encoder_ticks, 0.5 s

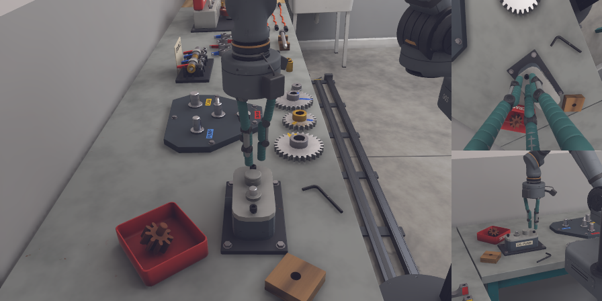R joints 7 -27 30 101 -15 58 -91, 567 111 102, 0 0 -100, -100 -10 0, 19. Torso joints 793. Camera 569 751 520, 6 -84 -54, -100 -4 -5
2126,1741,2386,3194,1875,2704,1014,19,793

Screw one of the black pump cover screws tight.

2183,1663,2425,3184,1885,2672,442,19,793
